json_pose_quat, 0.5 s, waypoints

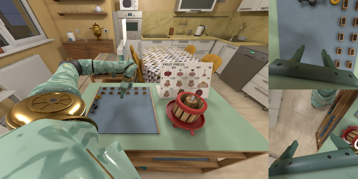R 390 -271 378, 0 0 -100, 0 100 0, 110. L 373 473 129, -25 10 -96, 76 63 -13, 58. Base. Head 50 40. Camera 133 65 563, 49 59 -64, 76 -64 0
{"right": {"position": [0.390, -0.271, 0.378], "rotation": [0.001, 0.001, -1.000, -0.001], "gripper": 0.110}, "left": {"position": [0.373, 0.473, 0.129], "rotation": [0.136, -0.429, -0.893, 0.008], "gripper": 0.058}, "base": [0.000, 0.000, 0.000], "head": [0.871, 0.698]}

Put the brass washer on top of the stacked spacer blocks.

{"left": {"position": [0.279, 0.640, 0.085], "rotation": [0.201, -0.218, -0.955, -0.021]}}
